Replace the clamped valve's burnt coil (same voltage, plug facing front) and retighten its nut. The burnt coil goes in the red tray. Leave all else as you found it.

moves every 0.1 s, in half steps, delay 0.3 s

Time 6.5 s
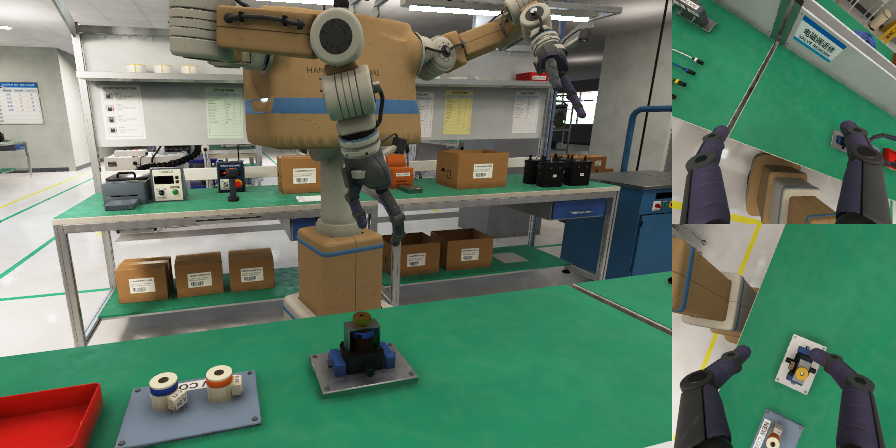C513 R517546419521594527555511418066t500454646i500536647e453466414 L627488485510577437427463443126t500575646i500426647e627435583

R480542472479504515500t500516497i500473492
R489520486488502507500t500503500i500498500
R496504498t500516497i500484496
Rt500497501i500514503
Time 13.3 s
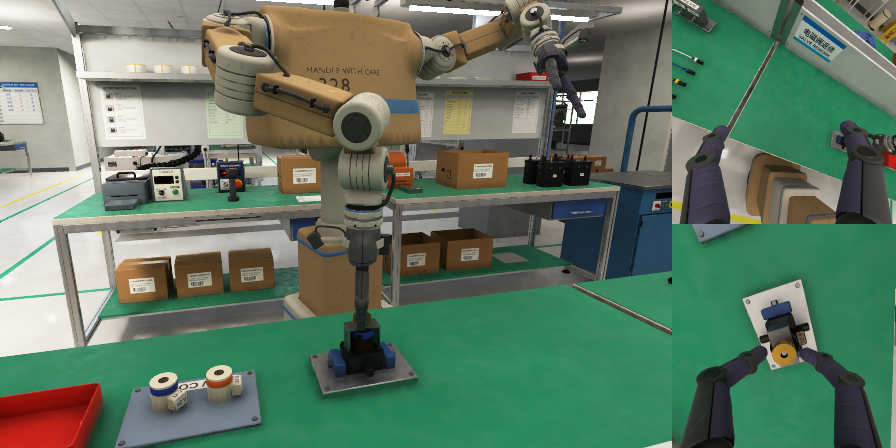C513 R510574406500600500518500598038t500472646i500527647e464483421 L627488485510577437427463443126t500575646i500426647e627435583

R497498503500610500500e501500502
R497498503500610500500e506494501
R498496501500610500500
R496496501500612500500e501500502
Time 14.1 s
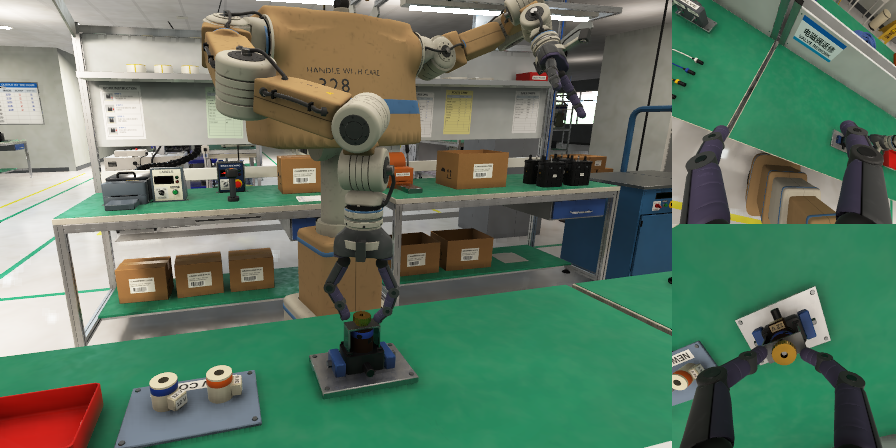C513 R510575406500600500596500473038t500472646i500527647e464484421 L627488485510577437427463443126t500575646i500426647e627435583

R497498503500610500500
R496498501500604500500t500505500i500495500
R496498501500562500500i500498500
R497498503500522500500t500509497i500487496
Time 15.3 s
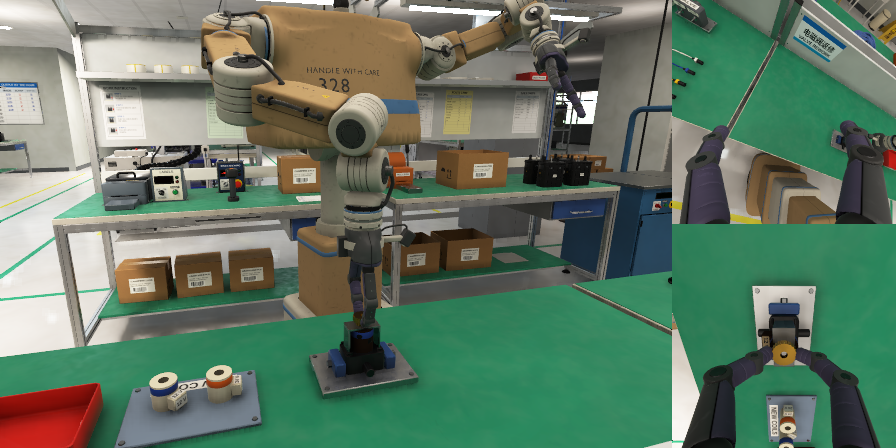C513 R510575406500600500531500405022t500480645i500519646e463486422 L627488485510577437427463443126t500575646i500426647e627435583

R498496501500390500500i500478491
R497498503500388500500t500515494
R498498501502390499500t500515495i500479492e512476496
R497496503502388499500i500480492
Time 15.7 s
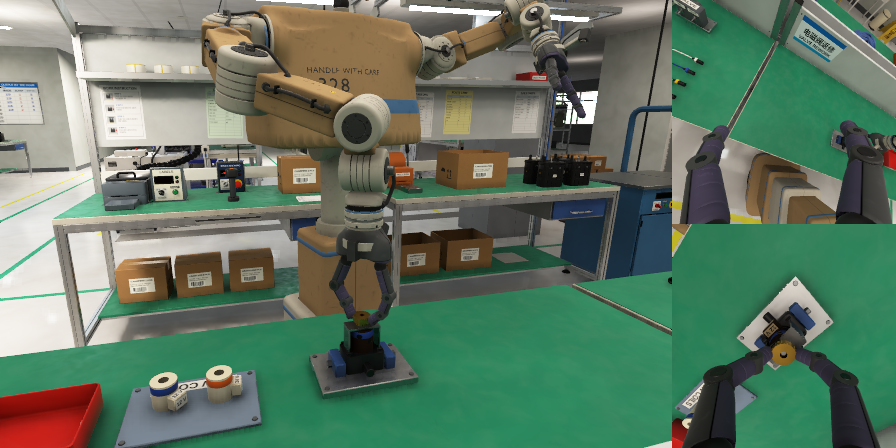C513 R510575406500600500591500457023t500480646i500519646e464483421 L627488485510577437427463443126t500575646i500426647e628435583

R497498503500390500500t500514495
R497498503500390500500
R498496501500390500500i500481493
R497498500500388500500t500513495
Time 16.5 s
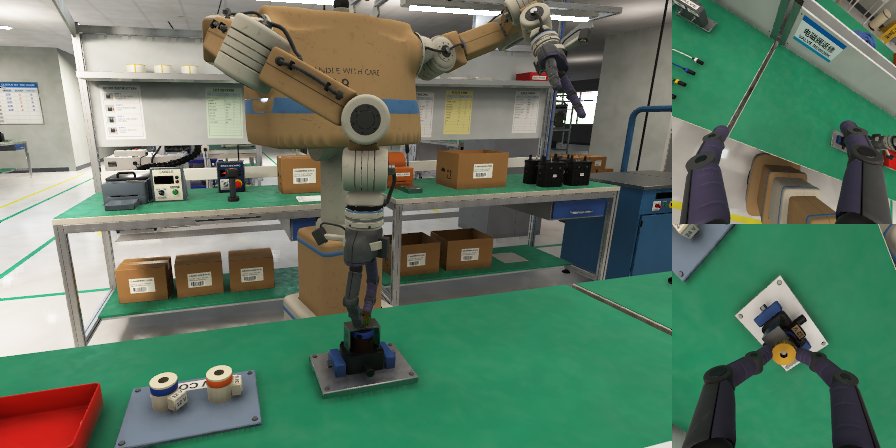C513 R510575406500600500534500594023t500480646i500520646e468474419 L627488485510577437427463443126t500575646i500426647e627435583

R497498500500390500500e505496503
R497498503500390500500e500502503
R496498501502392499500t500514495i500478491e503504500
R497498500502388499500e501500502
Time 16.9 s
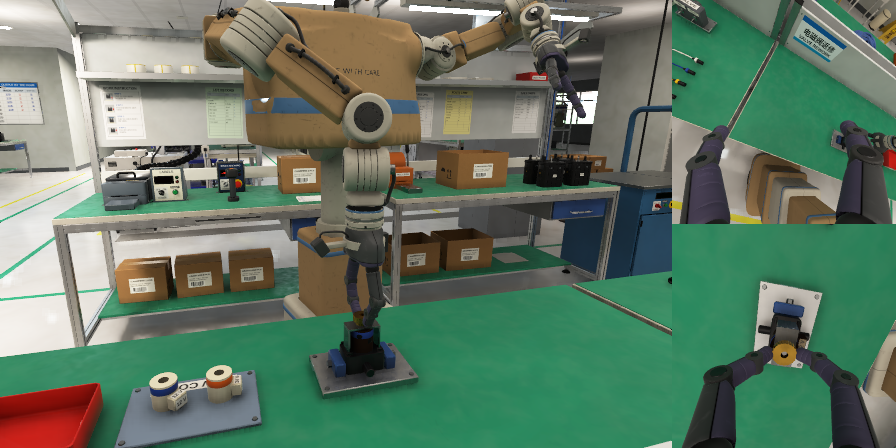C513 R510575406499600500452500588023t500480645i500520646e471469419 L627488485510577437427463443126t500575646i500426647e627435583

R497498500499388498500i500477491e500502500
R497496500499390498500e503500500
R497498500500386500500i500478491e503502503
R497498500500388500500e504504502
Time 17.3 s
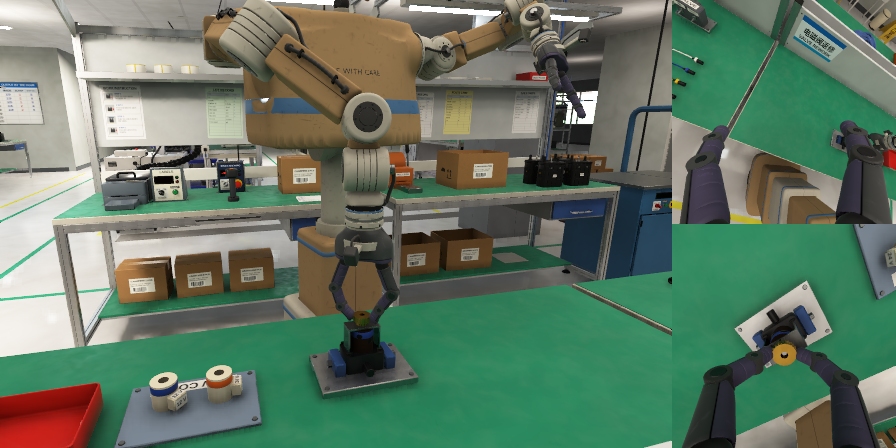C513 R510575406500600500403500524023t500480645i500520646e470469419 L627488485510577437427463443126t500575646i500426647e627435583

R498498501500388500500e500504503
R498498501500388500500
R497498500500396500500t500511496i500484494
R497496500500436500500t500504499i500494499
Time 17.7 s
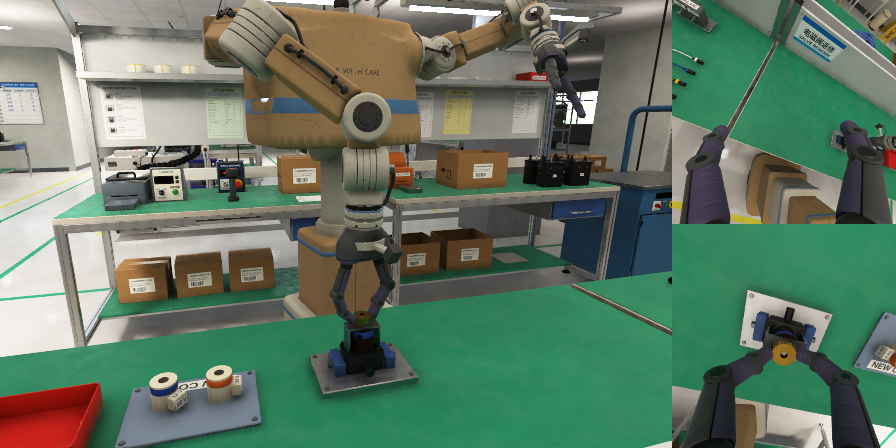C513 R510574406500600500417500444023t500480645i500520646e470469419 L627488485510577437427463443126t500575646i500426647e627435583

R498496501499490498500t500499500i500501500
R498496501499546498500t500497500i500503500
R498496501502588499500t500495500i500505500
R496498501502608499500t500494500i500506500
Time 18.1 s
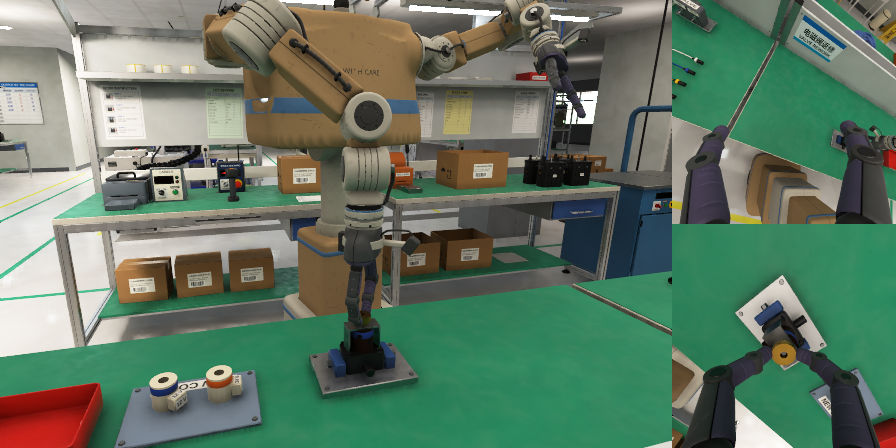C513 R510574406499600500461500408024t500479646i500520647e472467420 L627488485510577437427463443126t500575646i500426647e627435583

R496498501500610500500t500496500i500505500
R497498503500610500500i500502500
R497498503500610500500
R496498501500612500500
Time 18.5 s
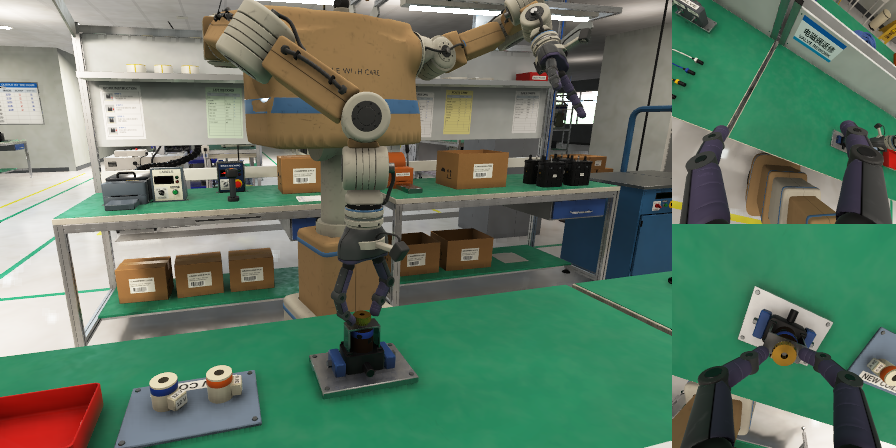C513 R510574406500600500414500450036t500473646i500526647e469470419 L627488485510577437427463443126t500575646i500426647e627435583

R496498501500610500500
R497498503500608500500
R497498503500608500500
R496498501500608500500
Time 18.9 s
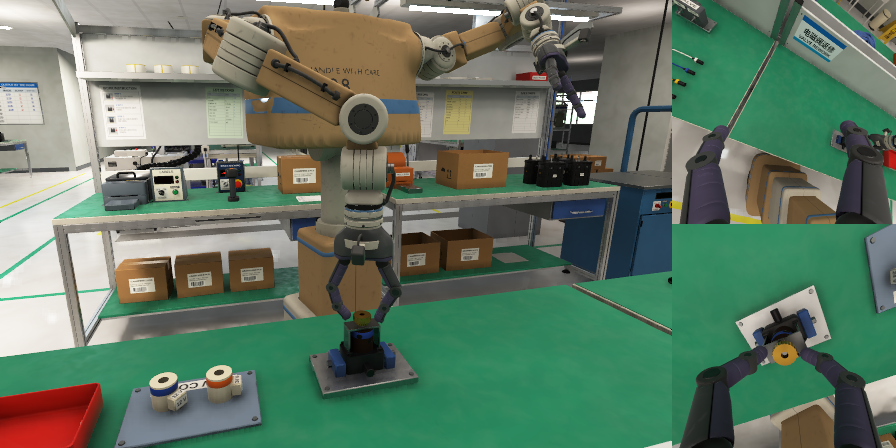C513 R510574406500600500405500530038t500472646i500527647e466475419 L627488485510577437427463443126t500575646i500426647e627435583

R496498501500608500500
R497498503500608500500
R498496501500610500500
R498498501500610500500
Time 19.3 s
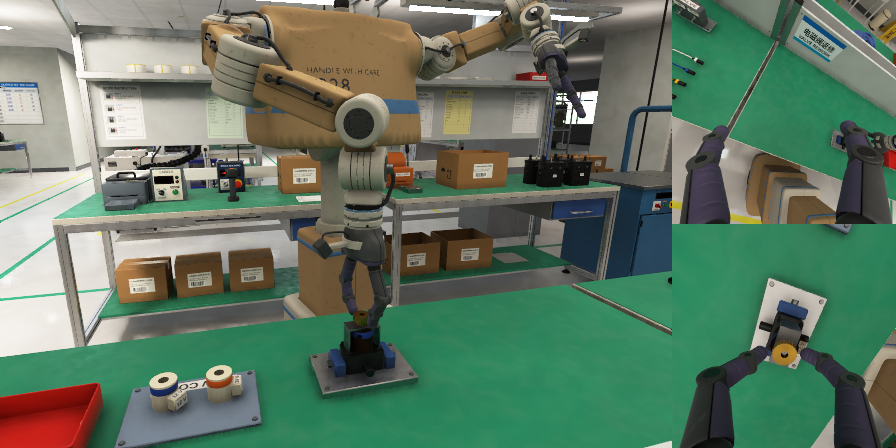C513 R510574406500600500458500591038t500472646i500527647e465480420 L627488485510577437427463443126t500575646i500426647e627435583

R497498503500610500500e505506503
R497498503500610500500e506496501
R498496501500608500500e508496501
R497496503500610500500
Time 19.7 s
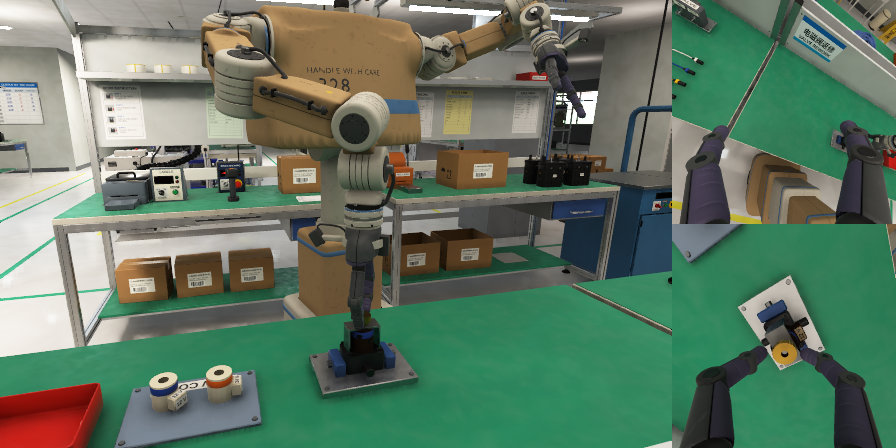C513 R510574406500600500538500592038t500472646i500527647e464484421 L627488485510577437427463443126t500575646i500426647e627435583

R497496503500612500500e504500502
R496498501500608500500e504492499
R497498500500610500500
R498498501500610500500e505500503
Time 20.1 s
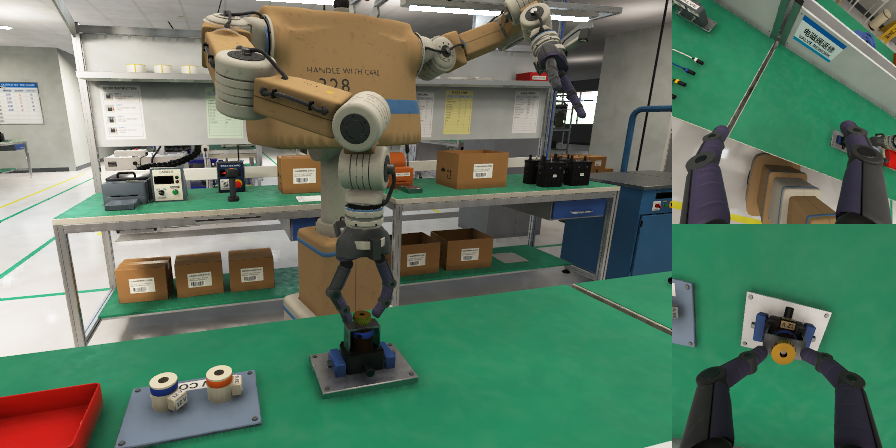C513 R510574406500600500594500534038t500472646i500527647e464484421 L627488485510577437427463443126t500575646i500426647e627435583

R497498503499612498500
R496496501499610498500e500500500
R496498501500608500500t500504500i500495500e504494499
R498498501500610500500
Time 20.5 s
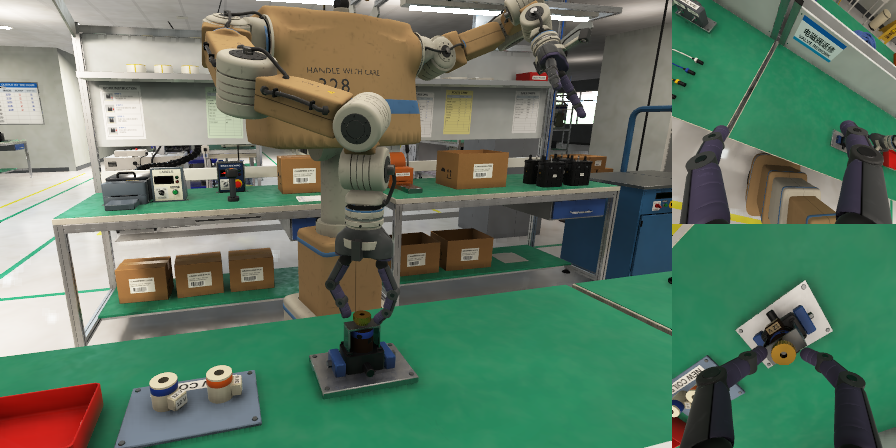C513 R510574406500600500589500454038t500472646i500527647e464484421 L627488485510577437427463443126t500575646i500426647e627435583

R497498503500604500500t500504500i500495500
R497498503500564500500t500504500i500495500
R496498501500524500500t500501500i500498500
Rt500509498i500486496
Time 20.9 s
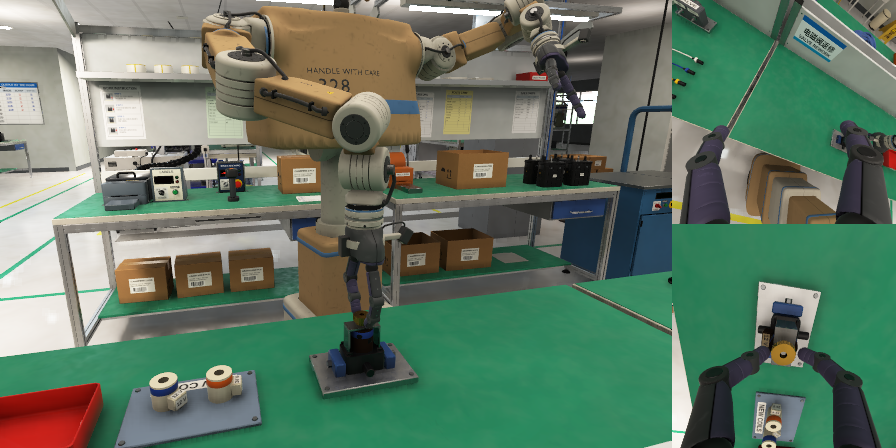C513 R510574406500600500527500404031t500476646i500523647e464484421 L627488485510577437427463443126t500575646i500426647e627435583

Rt500518493i500473488
R497498503499492498500t500524490i500466483
R497498503499454498500t500520491i500471485
R497498503500414500500t500519492i500472487e509480495
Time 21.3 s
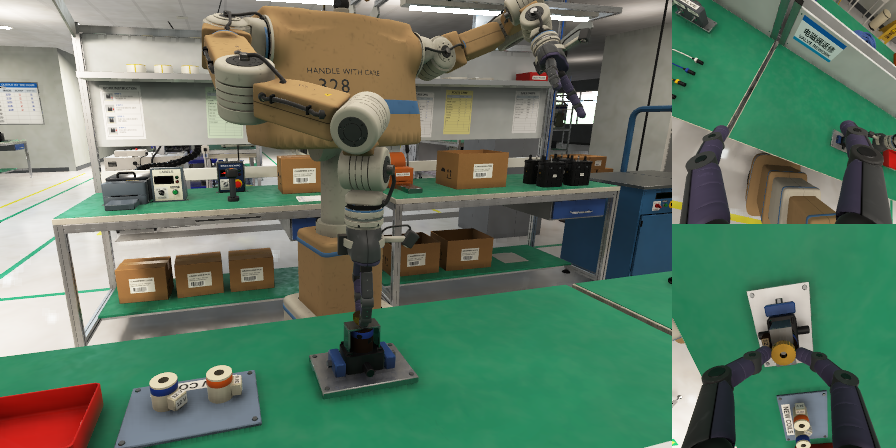C513 R510574406500600500508500400024t500479646i500520647e464486422 L627488485510577437427463443126t500575646i500426647e627435583

R498498501500394500500t500517494i500474489
R498498501500392500500i500475489
R497496503500390500500t500516494i500476490
R496496501500390500500
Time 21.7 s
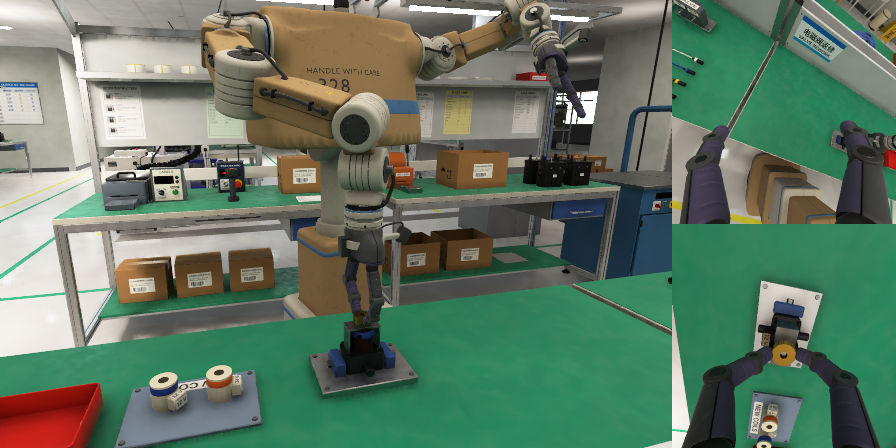C513 R510575406500600500549500413023t500480645i500519646e464484421 L627488485510577437427463443126t500575646i500426647e627435583

R497498500500388500500t500515494i500477491
R497498500500388500500i500478491e516474497
R496498501500390500500t500515495
R497498500500390500500i500479492
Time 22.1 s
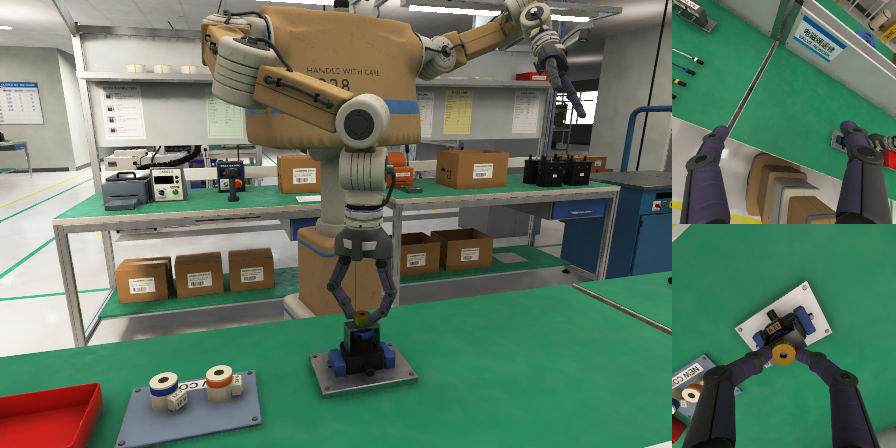C513 R510574406500600500597500477023t500479646i500519646e465480420 L627488485510577437427463443126t500575646i500426647e627435583

R497498500500390500500
R498496501500388500500t500514495
R498498501500390500500
R498498501500388500500t500513495i500480492
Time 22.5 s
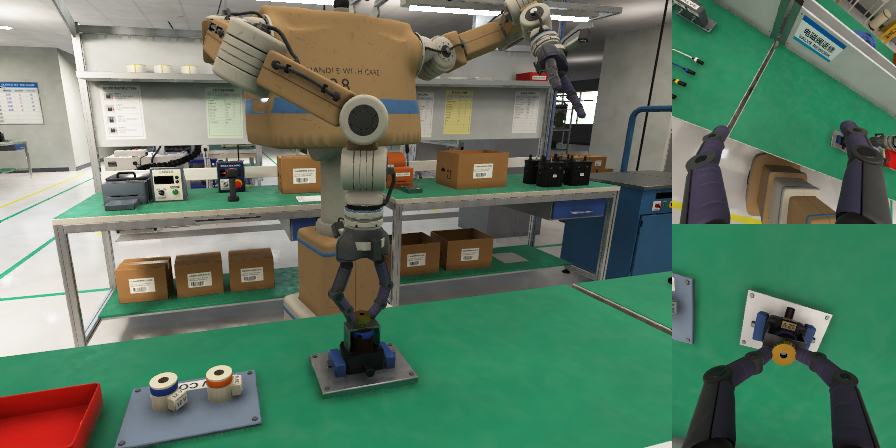C513 R510574406500600500582500557023t500479646i500519646e467475419 L627488485510577437427463443126t500575646i500426647e627435583

R498498501500390500500i500481493
R497498500500390500500t500512496
R497498500500390500500i500482493e505492503
R498498501500390500500e500504503
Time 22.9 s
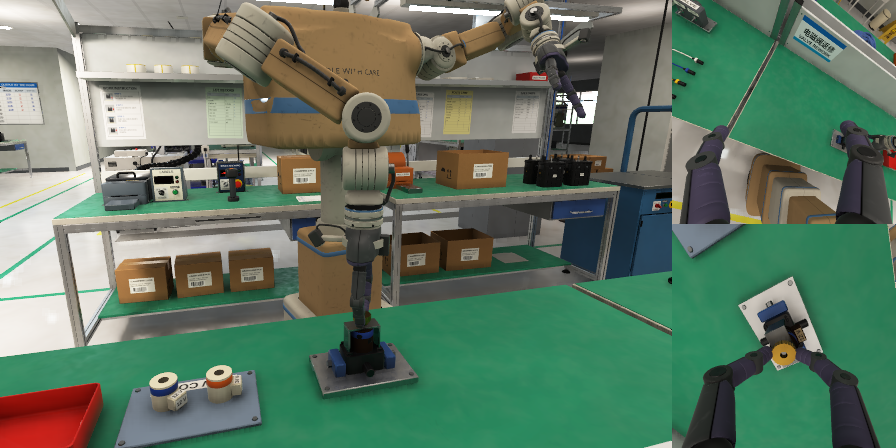C513 R510574406500600500513500599023t500480646i500519646e469471419 L627488485510577437427463443126t500575646i500426647e627435583

R498498501500390500500
R498498501500388500500t500511496e504504502
R498498501500388500500
R498498501502388499500e501502502
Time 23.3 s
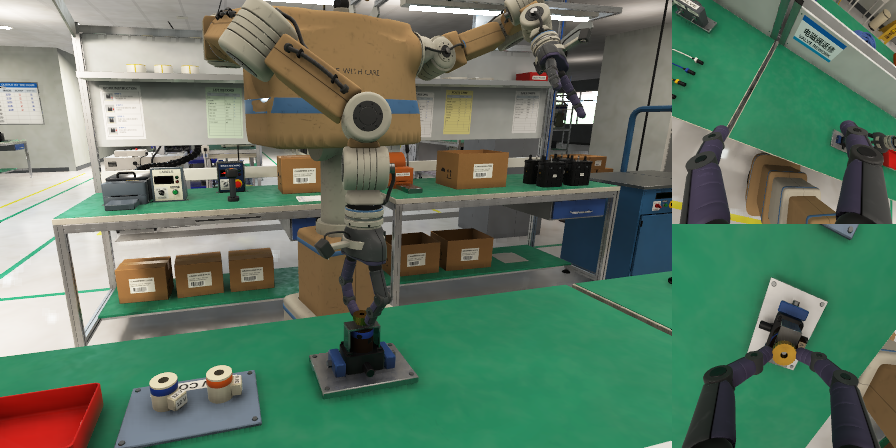C513 R510574406499600500436500577023t500480646i500520646e470469419 L627488485510577437427463443126t500575646i500426647e627435583

R498498501502388499500e501504502
R498498501499388498500e497506500
R497498503499386498500e497502500
R497498503500388500500
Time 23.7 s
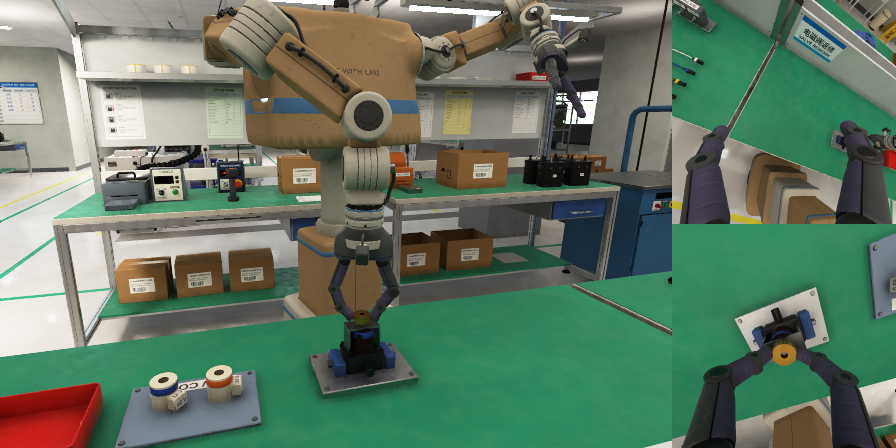C513 R510574406499600500400499504023t500480645i500520646e471468419 L627488485510577437427463443126t500575646i500426647e627435583

R498498501500388500500t500512496i500480493e505494503
R498498501500396500500t500509497i500485495
R496496501500440500500t500503499i500495499
R497496500500490500500t500499500i500501500
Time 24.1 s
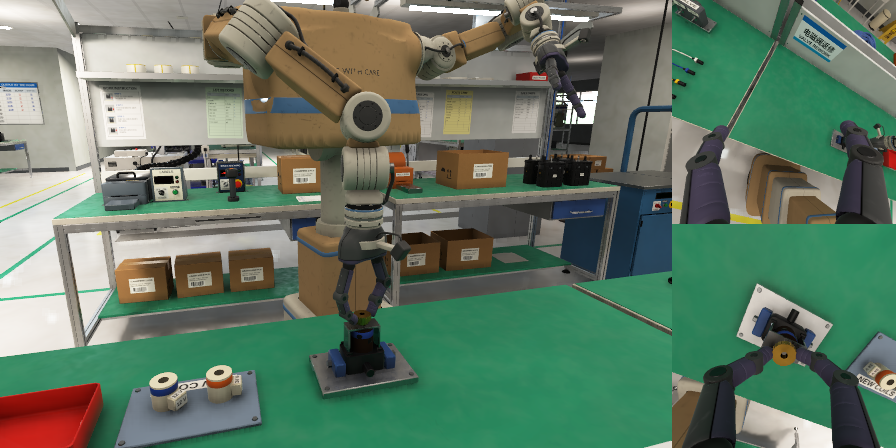C513 R510574406500600500431500428023t500480646i500520646e470468419 L627488485510577437427463443126t500575646i500426647e627435583

R497496500502544499500t500497500i500503500
R497496503500588500500t500495500i500505500
R496498501500608500500t500494500i500506500
R496498501500610500500t500496500
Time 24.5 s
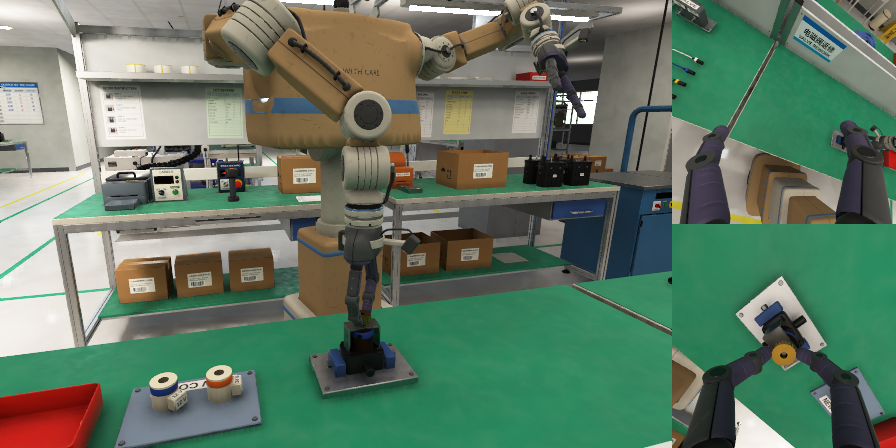C513 R510574406500600500456500410026t500478646i500521647e471466419 L627488485510577437427463443126t500575646i500426647e627435583

R497498503500610500500i500502500
R497498503500612500500
R496498501500610500500
R496498501500610500500
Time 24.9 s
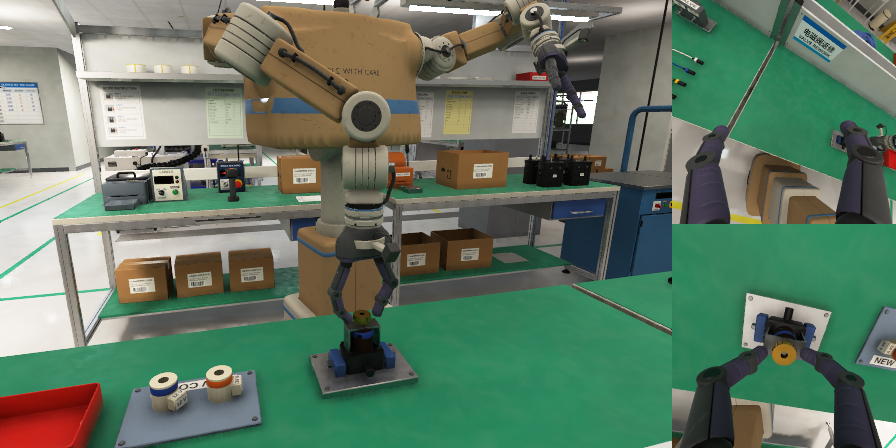C513 R510574406500600500405500468038t500472646i500527647e468471419 L627488485510577437427463443126t500575646i500426647e627435583

R497498503500608500500
R498498501498610501500
R497498500498608501500
R497498503500610500500
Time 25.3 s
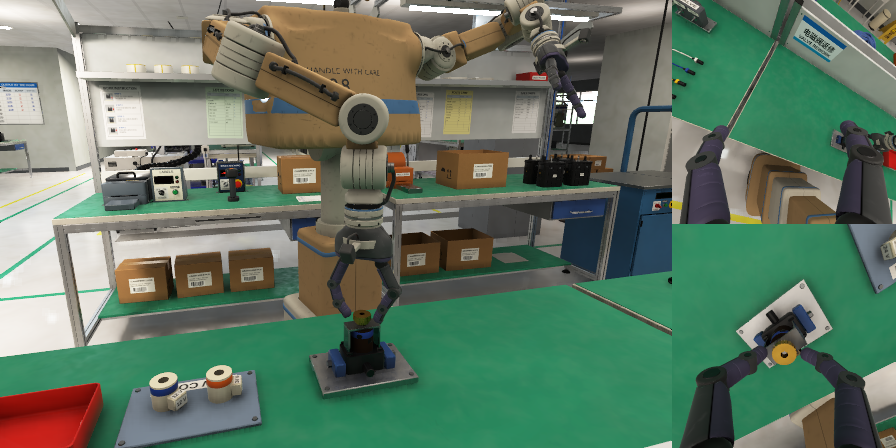C513 R510574406500600500413500549038t500472646i500527647e466476419 L627488485510577437427463443126t500575646i500426647e627435583

R496498501500610500500
R497498503500610500500
R497498503500610500500e501510504
R498496501499610498500
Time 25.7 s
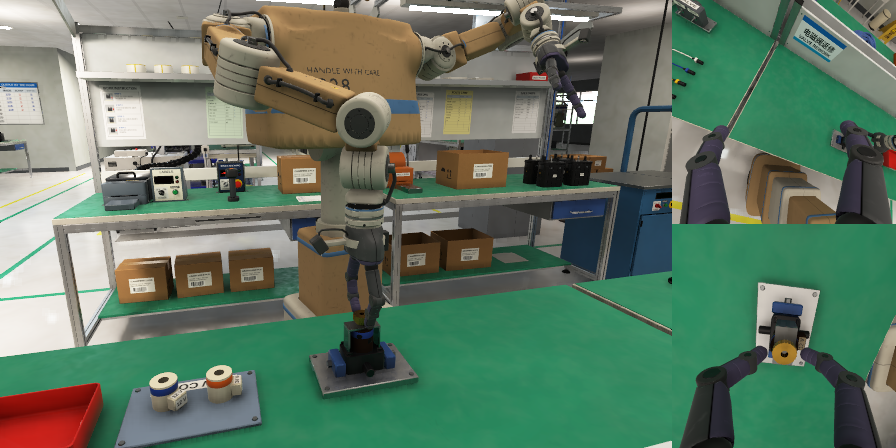C513 R510574406500600500477500597038t500472646i500527647e465481420 L627488485510577437427463443126t500575646i500426647e627435583

R497496503500610500500e504500502
R496498501500612500500e507494499
R497498500500610500500
R497498503500608500500e504502502
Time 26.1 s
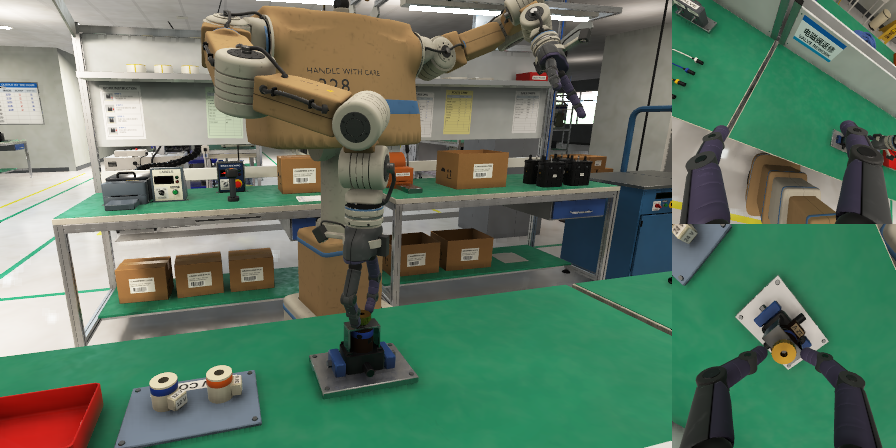C513 R510574406500600500556500583038t500472646i500527647e464484421 L627488485510577437427463443126t500575646i500426647e627435583

R497498503500610500500e506496501
R498496501500610500500e504496502
R497496503500610500500e504500502
R497498503500608500500e504500502
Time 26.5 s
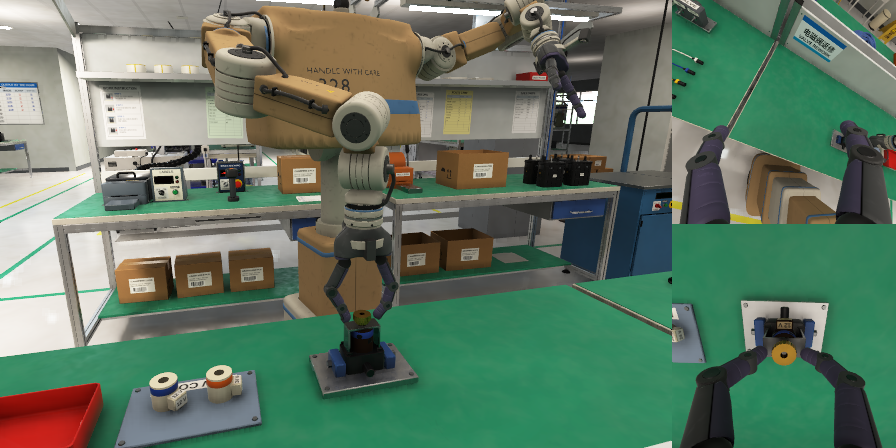C513 R510574406500600500599500515038t500472646i500527647e464484421 L627488485510577437427463443126t500575646i500426647e627435583

R496498501500610500500e503500500
R497498500499610498500t500504500i500494499e503500500
R498498501499608498500
R497498503500604500500t500504500i500494500
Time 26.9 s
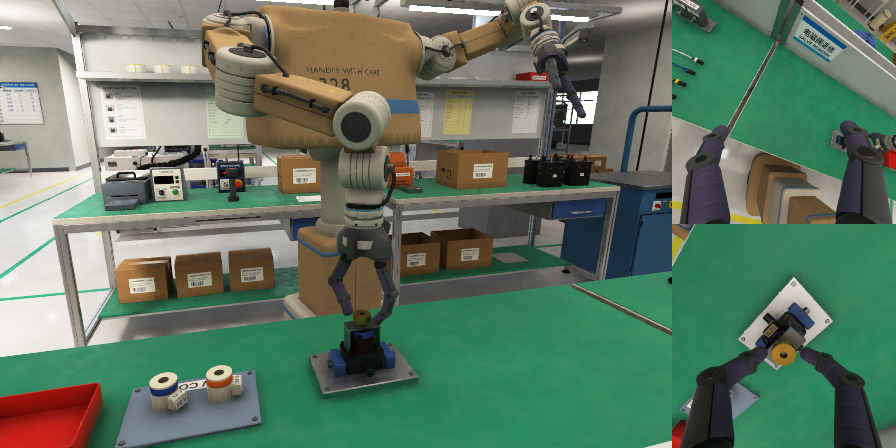C513 R510574406500600500577500437038t500472646i500527647e464483421 L627488485510577437427463443126t500575646i500426647e627435583

R496498501500564500500t500504500i500495500
Rt500501500i500499500
R497498503500502500500t500509497i500487495
Rt500520492i500472487
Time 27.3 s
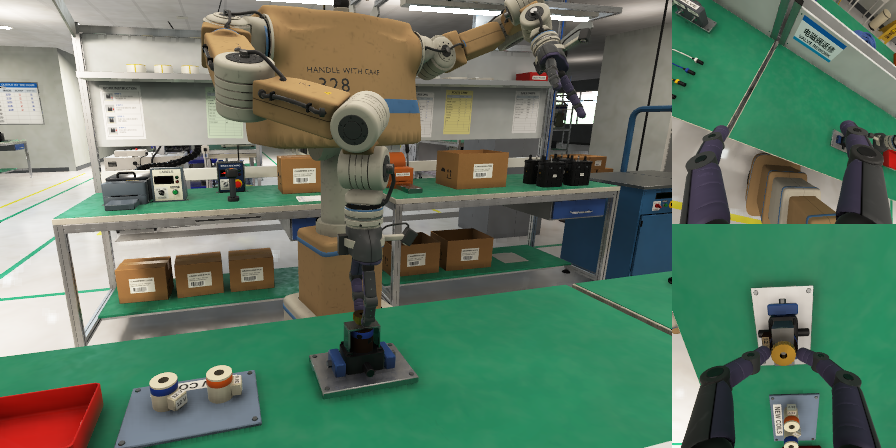C513 R510574406500600500512500401029t500477646i500522647e464485421 L627488485510577437427463443126t500575646i500426647e627435583

R497498503500492500500t500526488i500464480
R497496503500456500500t500523489i500465482
R497496503500416500500t500523490
R497496503500394500500i500466483
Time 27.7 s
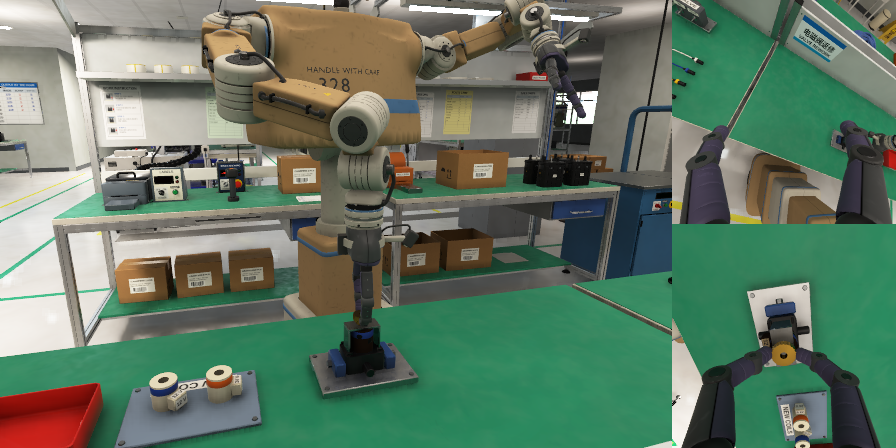C513 R510574406500600500509500400023t500480645i500519646e464486422 L627488485510577437427463443126t500575646i500426647e627435583

R496496501500390500500e508476494
R497496500500390500500t500522491i500467484
R497496500500390500500
R497496500502388499500t500522491i500468485
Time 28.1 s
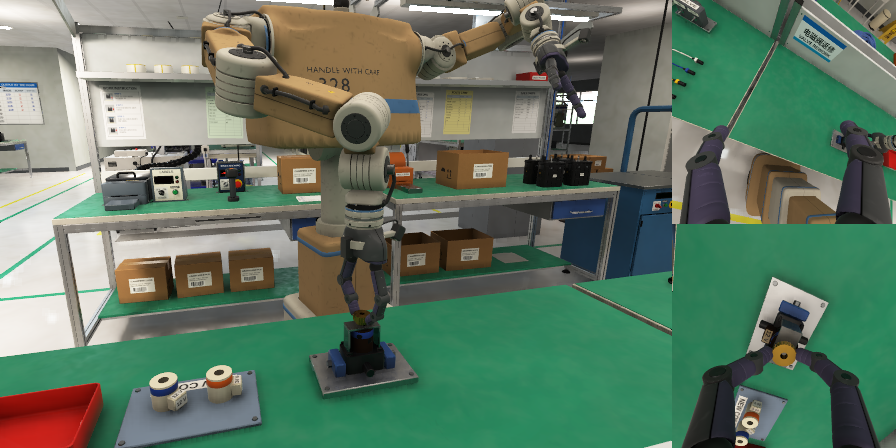C513 R510574406500600500565500424022t500480645i500519645e464484421 L627488485510577437427463443126t500575646i500426647e627435583

R497496500502388499500t500521491i500469485
R497496500500388500500i500470486e512474498
R498496501500388500500t500520492i500471487
R498496501500390500500
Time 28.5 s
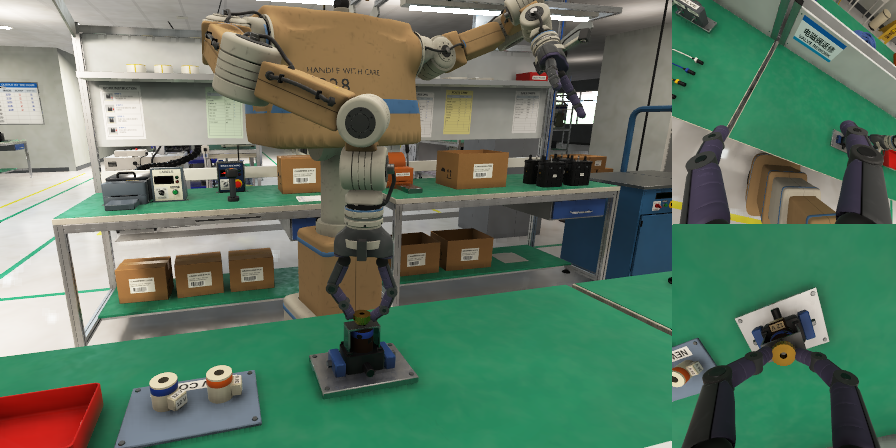C513 R510574406500600500600500497022t500480645i500519646e465479420 L627488485510577437427463443126t500575646i500426647e627435583

R498496501500390500500t500519492i500472487
R498498501499390498500
R498498501499388498500e518474501
R498496501500386500500
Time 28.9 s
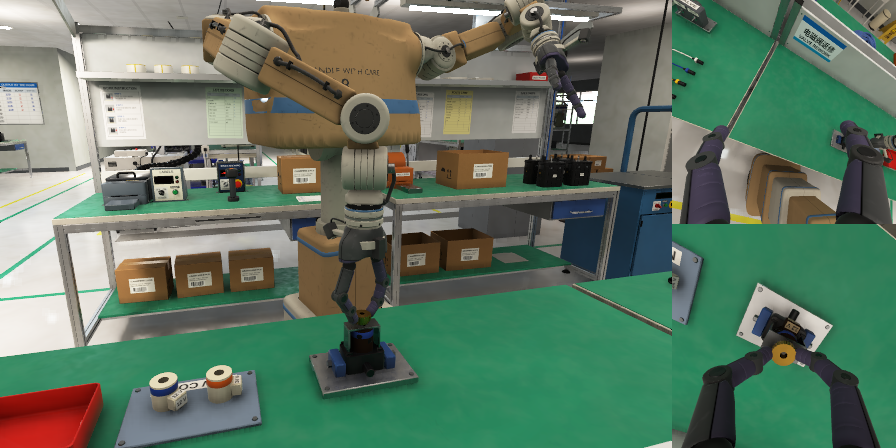C513 R510574406500600500569500573023t500480645i500519646e467474419 L627488485510577437427463443126t500575646i500426647e627435583

R498496501500390500500e513488503
R498496501500392500500t500518493i500473488e504500502
R498496501500390500500e501504502
R498498501500388500500e503502503
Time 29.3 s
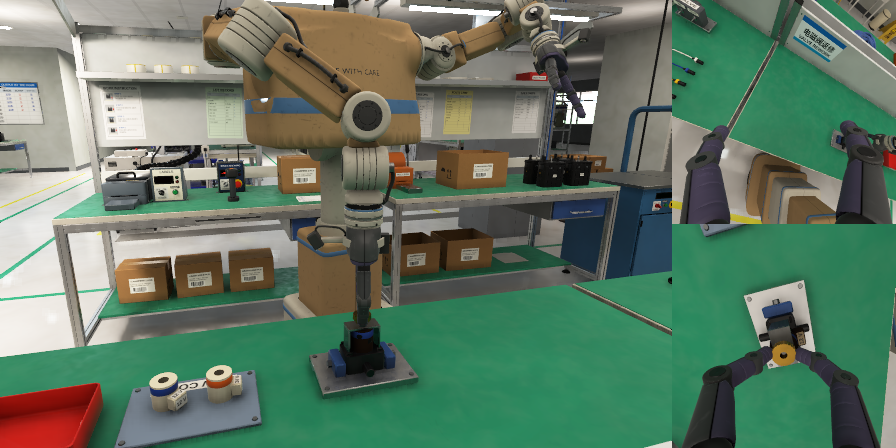C513 R510574406500600500492500600023t500480645i500519646e470469419 L627488485510577437427463443126t500575646i500426647e627435583

R498498501500388500500e500504503
R498496501500388500500
R498496501502388499500e506498501
R498498501502388499500e498504501
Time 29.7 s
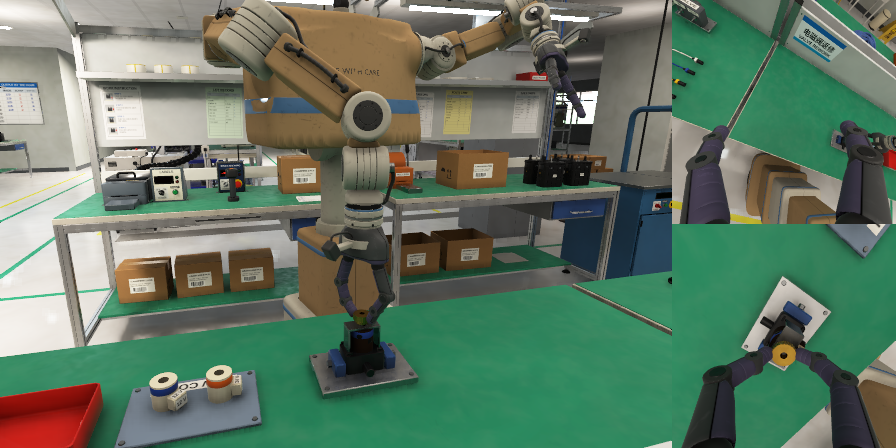C513 R510574406499600500421500562023t500480645i500519646e470468419 L627488485510577437427463443126t500575646i500426647e627435583

R498498501500390500500e500504503
R497496503499388498500t500517493i500474488e502502499
R497496503500388500500
R498498501500386500500
